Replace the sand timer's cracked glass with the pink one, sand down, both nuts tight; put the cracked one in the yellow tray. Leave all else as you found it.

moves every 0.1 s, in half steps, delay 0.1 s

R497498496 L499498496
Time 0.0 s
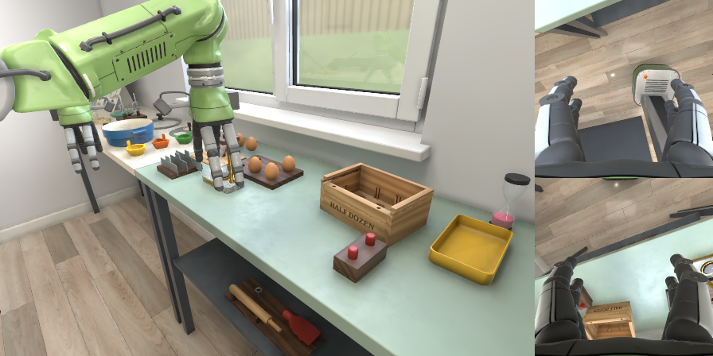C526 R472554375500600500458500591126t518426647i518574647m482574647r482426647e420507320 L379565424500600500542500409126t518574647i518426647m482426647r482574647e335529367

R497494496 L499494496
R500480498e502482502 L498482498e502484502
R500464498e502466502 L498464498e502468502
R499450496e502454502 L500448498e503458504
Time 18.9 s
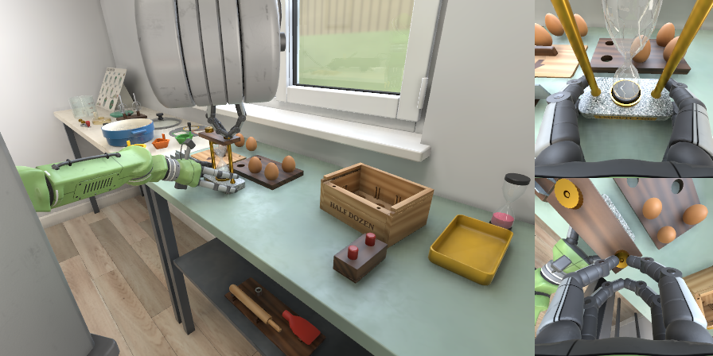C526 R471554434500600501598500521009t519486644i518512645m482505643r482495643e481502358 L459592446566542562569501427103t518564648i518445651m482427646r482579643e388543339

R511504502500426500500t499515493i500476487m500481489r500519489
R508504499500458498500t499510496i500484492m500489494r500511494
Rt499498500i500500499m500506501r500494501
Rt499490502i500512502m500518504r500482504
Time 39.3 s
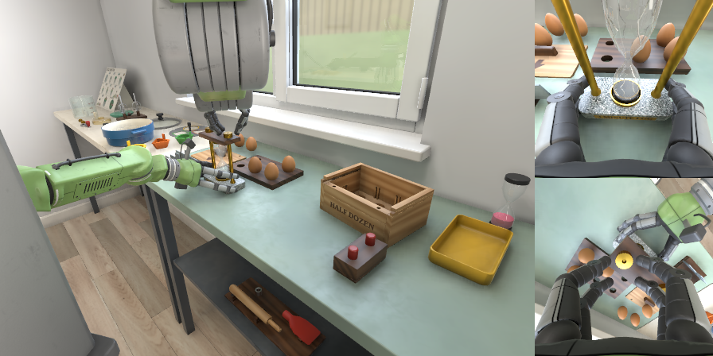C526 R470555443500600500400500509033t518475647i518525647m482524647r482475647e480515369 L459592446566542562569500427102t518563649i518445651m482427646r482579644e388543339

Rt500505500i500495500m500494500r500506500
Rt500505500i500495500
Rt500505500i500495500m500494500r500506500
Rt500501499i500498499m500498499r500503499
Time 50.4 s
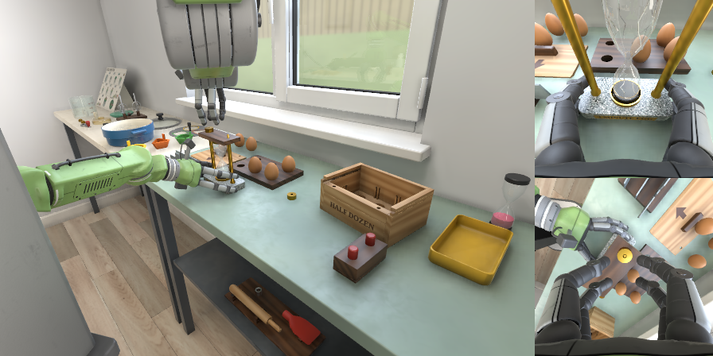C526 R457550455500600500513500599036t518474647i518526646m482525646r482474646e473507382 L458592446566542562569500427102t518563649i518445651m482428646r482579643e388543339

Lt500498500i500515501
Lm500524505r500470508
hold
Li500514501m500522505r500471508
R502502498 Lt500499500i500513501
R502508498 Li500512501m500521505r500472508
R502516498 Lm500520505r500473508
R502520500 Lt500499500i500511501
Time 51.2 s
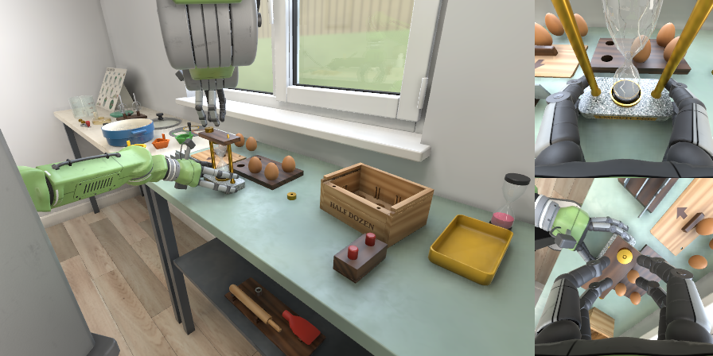C526 R457551455500600500513500599036t518474647i518526646m482525646r482474646e473508382 L458592446566542562569500427103t518564649i518445651m482428646r482579643e388543339

R502518498
R502512498t500503499i500497500m500498500r500502500 Li500510501m500519505
Rt500506499i500495500m500496500r500504500 Lt500500501r500474508
R502502498t500505500
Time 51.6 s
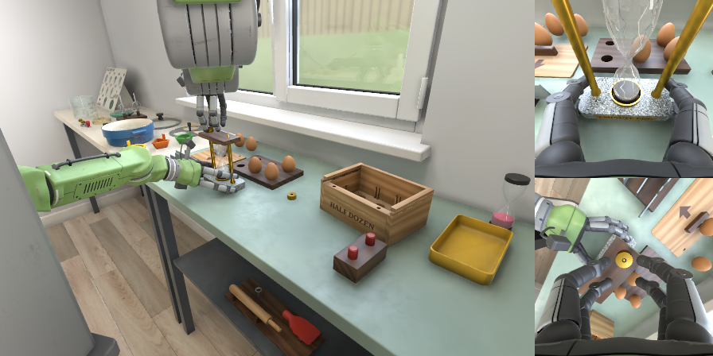C526 R457555455500600500513500599034t518475646i518525646m482525646r482475646e473509382 L458592446566542562569500427103t518564648i518445651m482427646r482579643e388543339

Rt500504500i500495500m500496500r500504500
Rt500504500i500495500m500496500r500504500 Lt500496500i500514501m500523505r500470508
Rt500504500i500495500m500496500r500504500 Lt500494501i500518501m500527506r500467509
Rt500504500i500495500m500496500r500504500 Lt500494501i500520501m500528506r500465509
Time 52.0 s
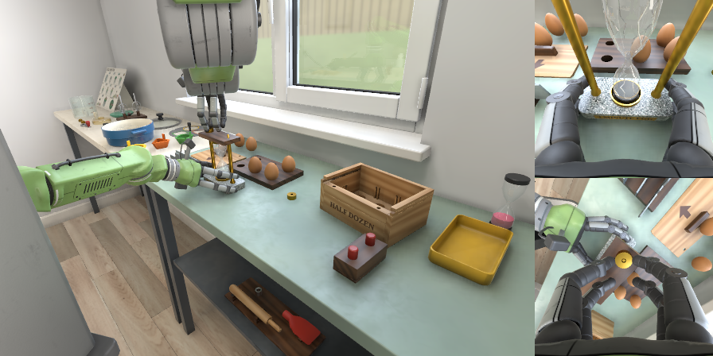C526 R457555455500600500513500599022t518481646i518519647m482520646r482480646e473510382 L458592446566542562569500427102t518563649i518445651m482428646r482579643e388543339

Rt500499500i500501500m500496500r500504500 Lt500496501i500519501m500527506r500467509
Ri500501500m500496501r500504501 Li500517501m500526506r500468509
Rm500496500r500504500 Lt500497501i500516502m500525506r500469509
Rm500495500r500505500 Li500515501m500524505r500470508
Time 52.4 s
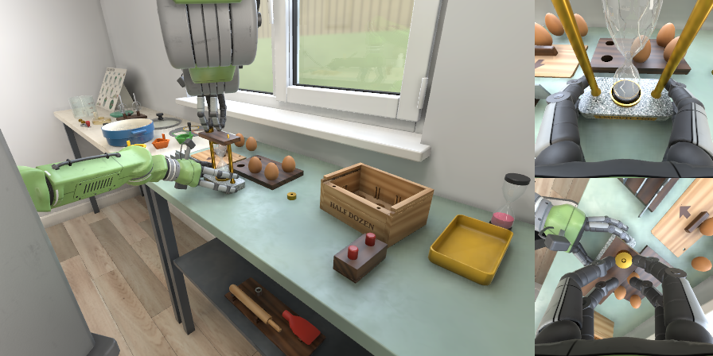C526 R457555455500600500513500599023t518481646i518520647m482515647r482484647e473510382 L458592446566542562569500427102t518563649i518445651m482428646r482579643e388543339

Ri500498500m500498500r500503500 Lt500498500
Rt500512496i500481493m500484493r500516493 Lt500497500m500524506
Rt500524489i500465482m500469482r500531482 Lt500496501i500516501m500525506r500468509
Rt500529484i500458473m500464474r500536474 Li500515501m500524506r500469509
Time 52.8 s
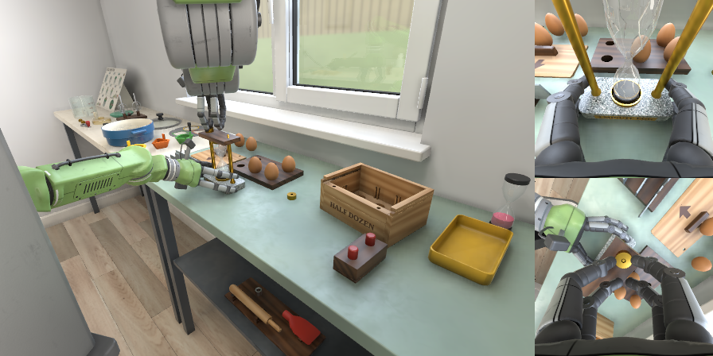C526 R457555456500600500513500599016t518484645i518516646m482506644r482494644e473510382 L458592446566542562569500427102t518564649i518445651m482428646r482580643e388543339

Rt500521489i500467480m500471481r500528481 Lt500497501i500514501m500523506
R501502496500498500500t500522488i500466478m500471480r500529480
R499504496500488500500i500465478m500470480 Lt500496501i500516501m500525506r500468509
R500508500500476498500t500523487i500464477m500469479r500530479 Lr500467509
R500508502500458498500t500524486i500463475m500469477r500531477 Lt500495501i500517501m500526506
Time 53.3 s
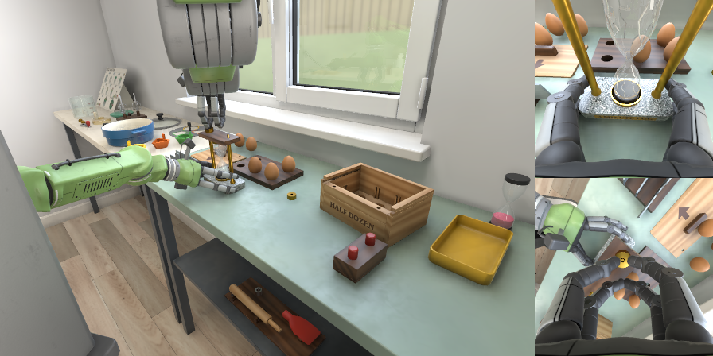C526 R457554456500600501510499599009t518488644i518513645m482505643r482495643e473510382 L458592446566542563569500427102t518564649i518445651m482428646r482580643e388543339

R499508504498444498500
R497508507498430500500
R497508507500428500500
R498508502500452498500
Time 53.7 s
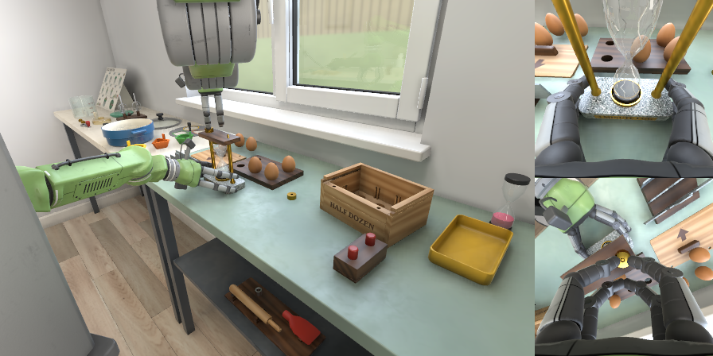C526 R457554458500600500473500596009t519488644i518513645m482505643r482495643e473507383 L458592446566542563569500428102t518563649i518445651m482428646r482579643e388543339

R500508498500480498500
hold
hold
R498506498500472500500
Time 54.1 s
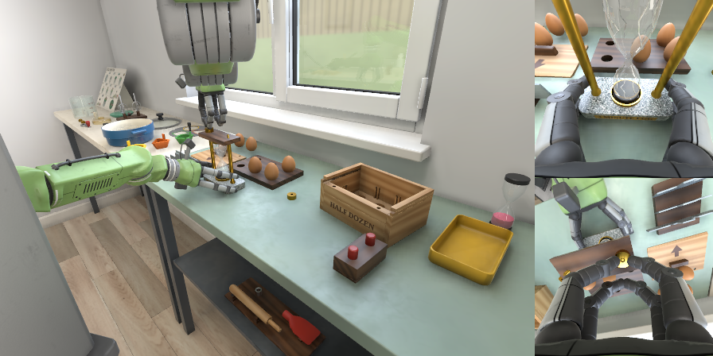C526 R457554458500600500453500588009t519488644i518513645m482505643r482495643e473506384 L458592446566542563569500428102t518563649i518445651m482428646r482579643e388543339

R494504503500442498500
R491504506500414498500
R487504504500396498500
R484504503500388500500 Lm500525506
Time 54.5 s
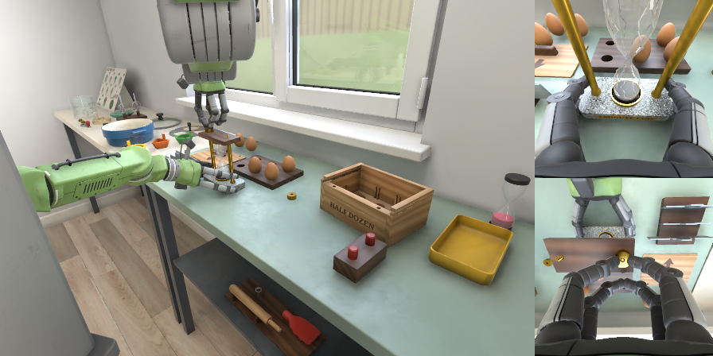C526 R456554460500600500424500565009t519488644i518513645m482505643r482495643e472504385 L458592446566542563569500428102t518563649i518445651m482428646r482579643e388543339

R482504499500386500500
R481504495500386500500
R480504491500384500500e491482495 Le500502502
R482504489500386500500
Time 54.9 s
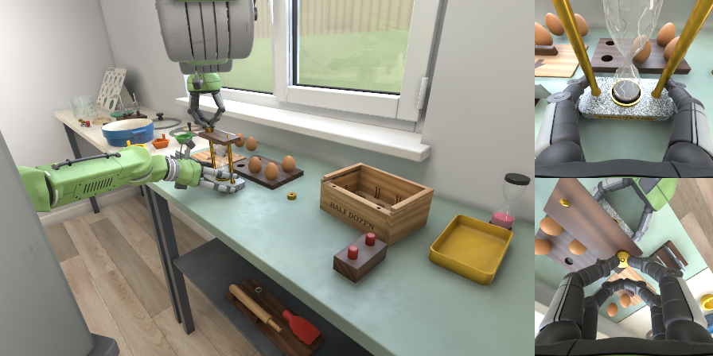C526 R452554460500600500401500490009t519488644i518513645m482505643r482495643e471501386 L458592446566542563569500428102t518563649i518445651m482428646r482579643e388543339

R485504484500386500500
R487504482500386500500
R490502479500386500500
R494502477500386500500
